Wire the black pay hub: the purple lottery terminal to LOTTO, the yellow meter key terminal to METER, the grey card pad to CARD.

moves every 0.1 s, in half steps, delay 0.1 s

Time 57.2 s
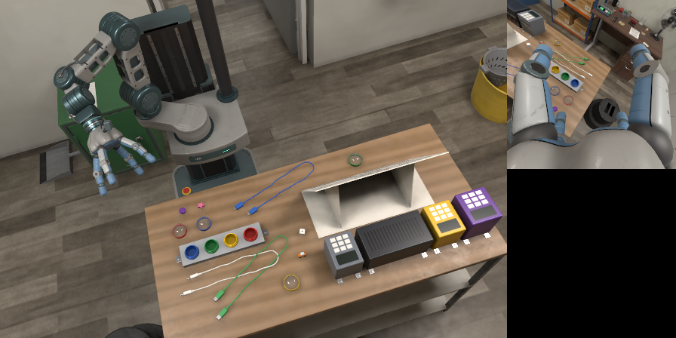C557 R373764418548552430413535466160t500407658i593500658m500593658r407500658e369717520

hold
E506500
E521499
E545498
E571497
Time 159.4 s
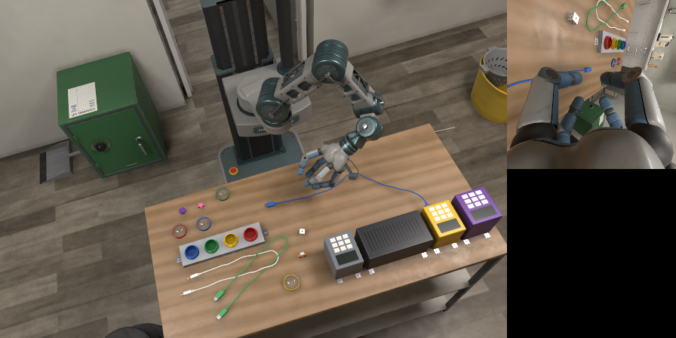C557 R507820439424559473437443552049t500466658i534500657m500534658r466500658e528730483

R436538483503526493500
R451530487502518494500
R472516494
hold
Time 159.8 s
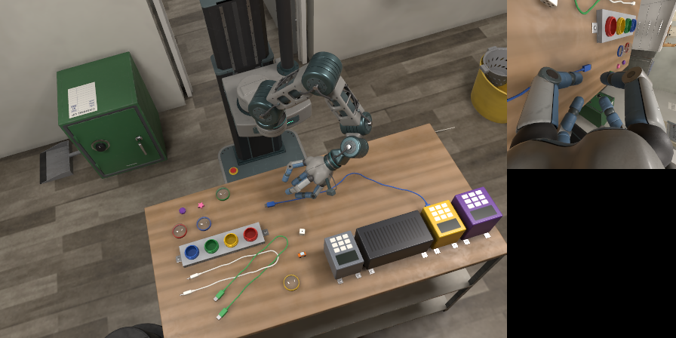C557 R494828436423563487444444562049t500466658i534500657m500534658r466500658e521731472

R502500501498500499500
hold
R500500500500500500500
R485506494t500503499i496500499m500495499r505500499
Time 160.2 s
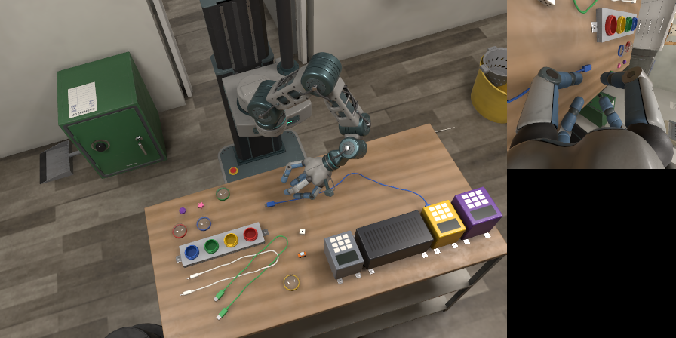C557 R494828436423563487444445562049t500466658i534500657m500534658r466500658e520731472

R458518488499500502500t500513495i482500493m500481493r519500493
R434530481500500504500t500503499i495500499m500495498r505500498
R426540480500498504500t500511496i483500493m500482492r518500492
R436542482t500497503i506500504m500507504r494500504
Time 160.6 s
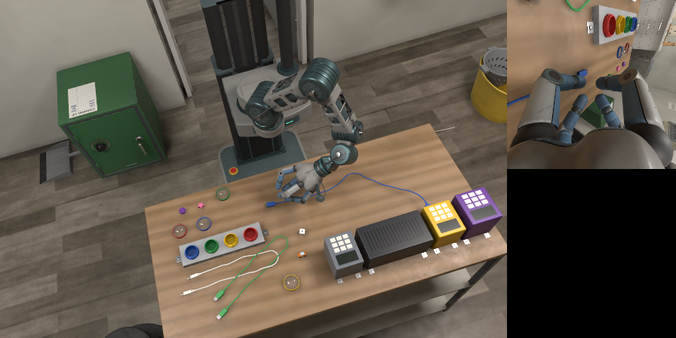C557 R484833433422561487445444562031t500473655i524500654m500523654r477500654e519732468

R455542489t500504499i494500498m500494498r506500498
R472536494t500494503i510500505m500511505r490500505
R486530497i507500503r492500503
R494520498m500508503
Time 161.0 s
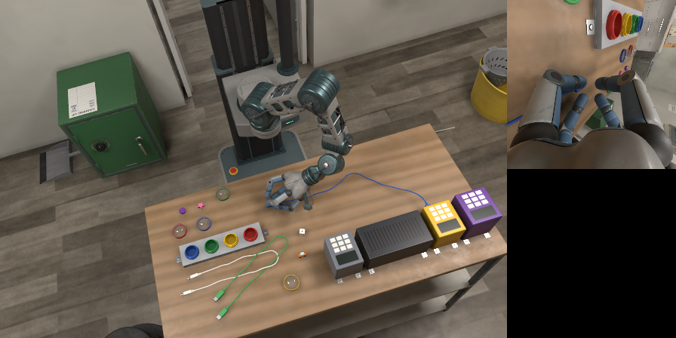C557 R476841431422560486445443562031t500473656i524500656m500524656r477500655e518737462

R498510499
hold
R499502502500500500500
hold
R500502500t500504500i495500500m500495500r504500500
R500506500
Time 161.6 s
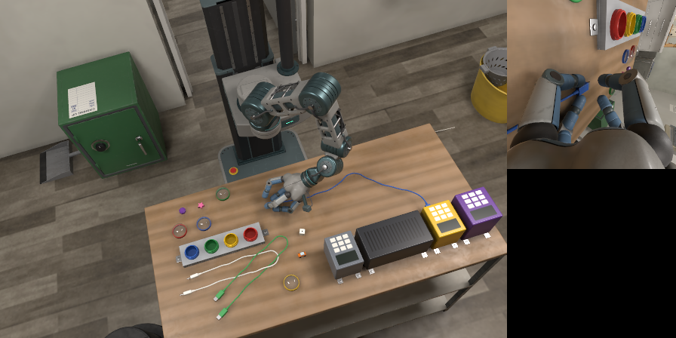C557 R475843431422560486445444562038t500472657i529500658m500529657r472500657e519739461

R500510500t500504500i495500500m500495500r504500500
R500508500t500504500i495500500m500495500r504500500
Rt500499500i497500499m500498499r501500500
R498506499t500502499i494500497m500494497r505500498
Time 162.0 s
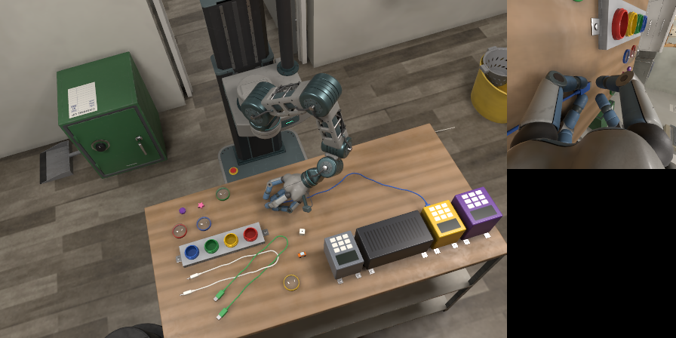C557 R475844431422560486445444562027t500477657i523500658m500523657r477500657e519740460

Rt500504497i491500495m500492495r508500496
Rt500504498i493500496
Rm500496498
R500494500
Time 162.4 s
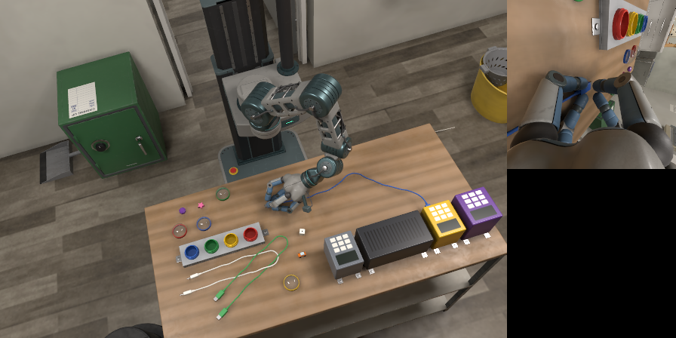C557 R475844431422561486445444562019t500478656i515500654m500516653r478500656e519740460

R500480500
R502458501499500502500t500503499i501500501m500502501r505500498
R506444502t500501500i505500502m500505502r502500499
R506460500t500500501i506500503m500506503r501500500
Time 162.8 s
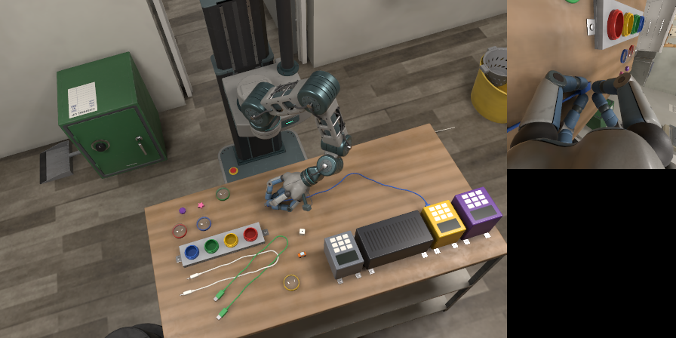C557 R475840431422560486445444562018t500477656i514500653m500515653r478500656e517737462

R503484499t500501500i504500502m500504502
hold
Rt500503499m500500501r503500499
Rt500502499
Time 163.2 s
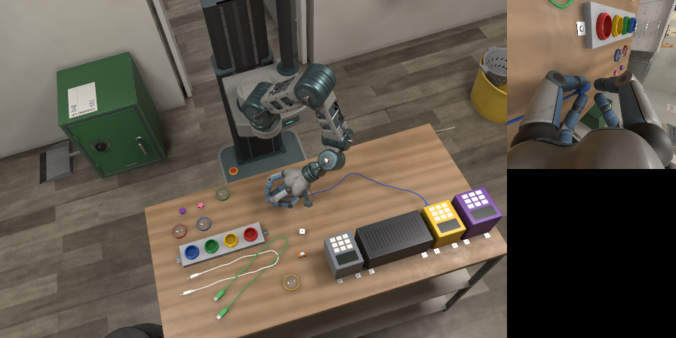C557 R476835431421560486445444562024t500476657i519500655m500520655r477500657e515733464

R509490499500496500500i499500500m500499500
R525470497500492500500
R542454497500484500500
R555450496500472500500
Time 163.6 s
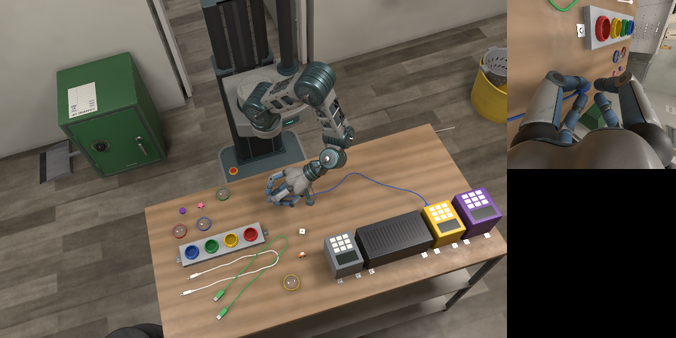C557 R478832430422560484444443560024t500477657i519500655m500519656r477500657e515732466

R562454496500464500500r504500499
R563460497499462502500r503500499
R562466496499462502500
R562472496500462500500
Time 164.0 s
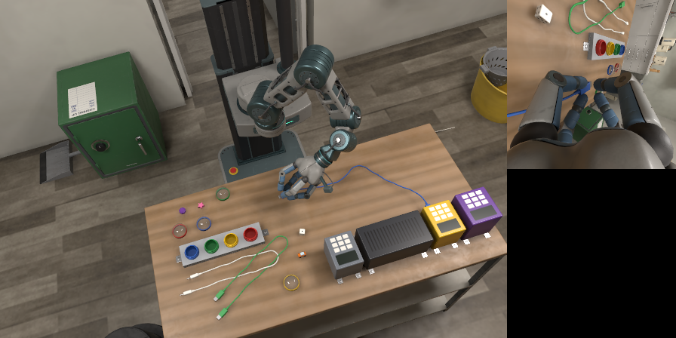C557 R491822429428560466431444546024t500477657i518500655m500519656r477500657e516726476

R562478496500462500500
R560482495500462500500
R560486495499462502500
R557488497500462500500
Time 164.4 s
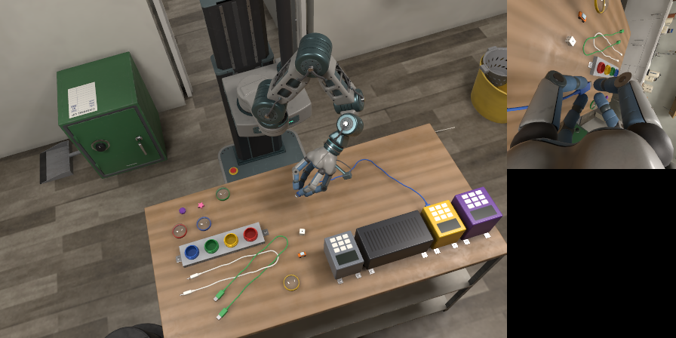C557 R504817428440560448421444525024t500477657i518500655m500519656r477500657e516723484

R557488497500462500500
R557490497500462500500
R555492496500462500500
R555492498500462500500
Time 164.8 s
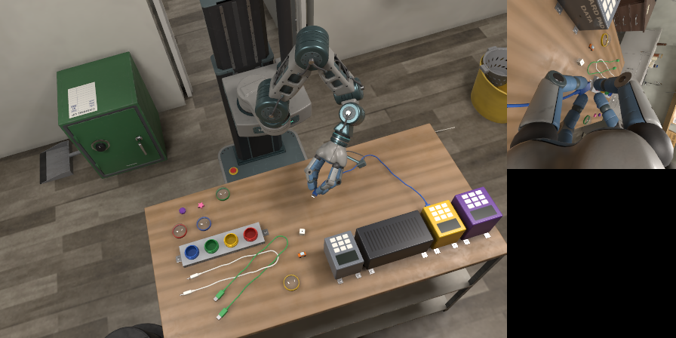C557 R517815427456560433418443503024t500477657i518500655m500519656r477500657e515721489

R553492497500462500500e477496510
R553494495500460500500e473500504
R553494495501460498500r504499499e474500501
R553494495501462498500r504499499e477496499
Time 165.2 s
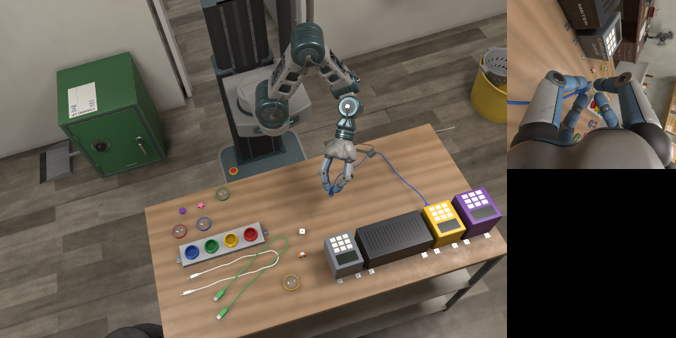C557 R529813426476560424420443480024t500477657i518500655m500519656r477500657e511720491

R553494495500462500500r504499499e475498497
R552494493500462500500r503499499e474496494
R552494493501462498500r503499499e473494492
R555496491501460498500t500503499i499500499m500498499r504499498e477496489
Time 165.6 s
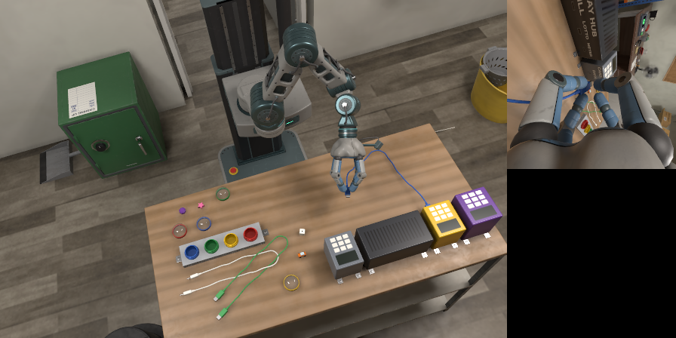C557 R541812424498560420429443459024t500477657i518500655m500519656r478500657e506720491

R555496491500460500500t500504499i498500499m500497499r506499498e477496487
R554496489500462500500i497500499m500496499r507499497e476498484
R556496490501462498500t500505498i496500498m500496498r508499496
R556496488501460498500t500506497i496500498m500497498r508499496
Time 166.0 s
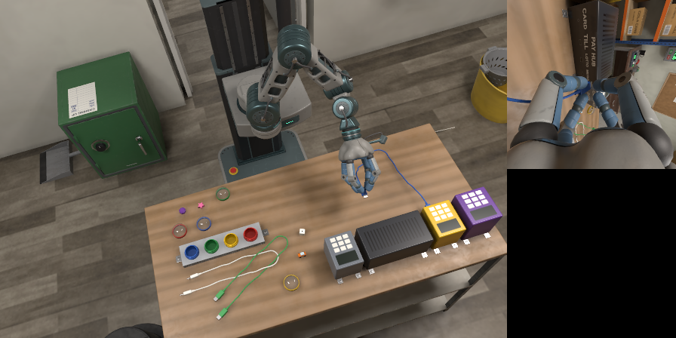C557 R553811423520560423443443441021t500477657i517500655m500517655r478500657e502719488

R555496485500460500500r508499497
R556498483500462500500t500505498r507499497
R560500483501462498500r508499497
R561500481501460498500r508499496
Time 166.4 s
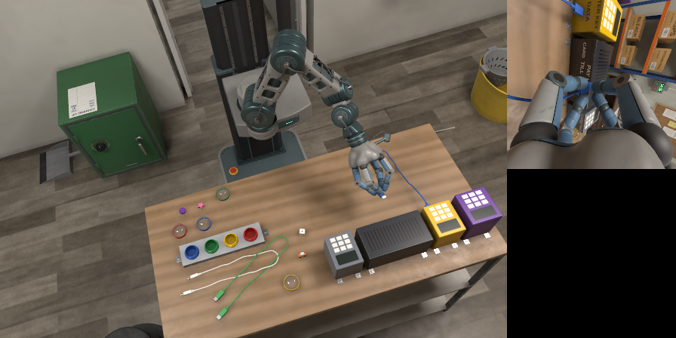C557 R566810420540560431461443428017t500478656i513500653m500514653r478500656e498719484

R563500477502460501500r508499496
R565502476502462501500r508499497
R568504473501462498500r507498497
R571508472501460498500r507498497
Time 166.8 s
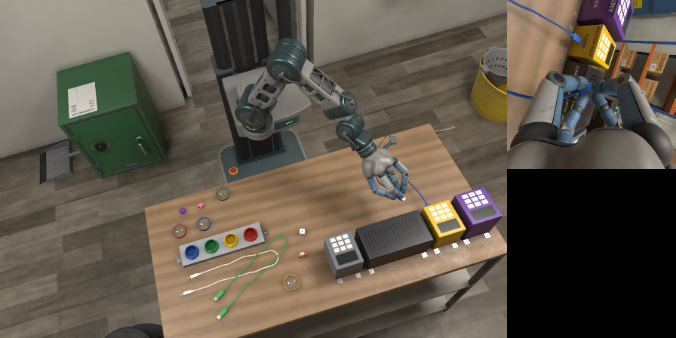C557 R580811416557561445483443420018t500477657i513500653m500514653r479500656e497721476

R567512470501466498500r507498497
R560516474503476499500r507498497
R549520478502488501500r507498497
R535520482r507498497
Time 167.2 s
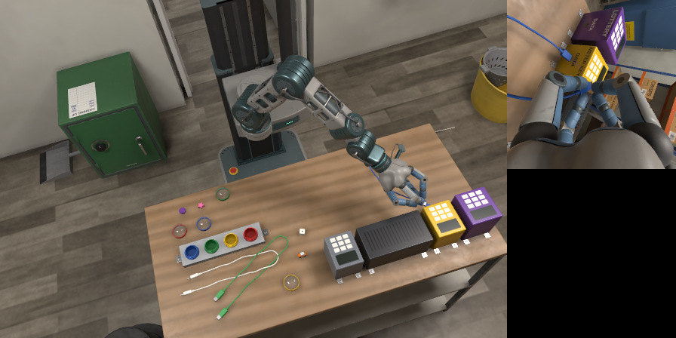C557 R594813411569560459501443418018t500477657i513500653m500514653r479500656e501728466

R522518487r507498497
R508516495t500503499i503500502m500503502r504498499
R503512499t500502500i506500503m500505503r501498500
Rt500502499r501498499
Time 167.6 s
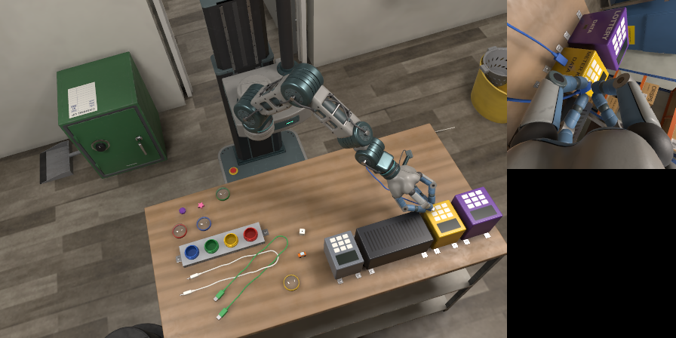C557 R599817408569561461503444417018t500477657i513500653m500514653r478500657e506732463

R500502500r502498499
Rr502498499
Rm500501500r503498499
Rr503498499
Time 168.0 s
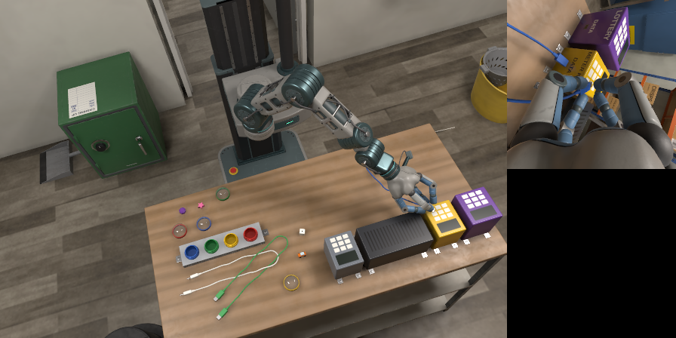C557 R599817408569560461503444418022t500477656i519500656m500518656r477500657e507732463

R499504502r503498499
R498508499t500501500r503498499
R498512499r502498499
R498512499r502498499
R499512502500500500500r502498499
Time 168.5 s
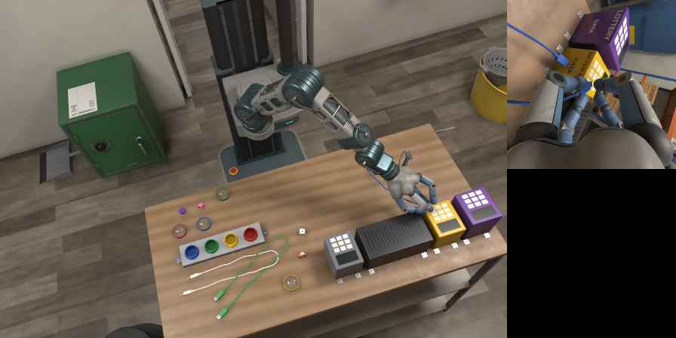C557 R599818408570560461502443418023t500477656i519500656m500519656r478500657e507732463

Rr502498500
Rr502498500
Rt500502499i499500499m500499499r502498499
Rr502498499
Ri499500500r502498499
Rr502498499
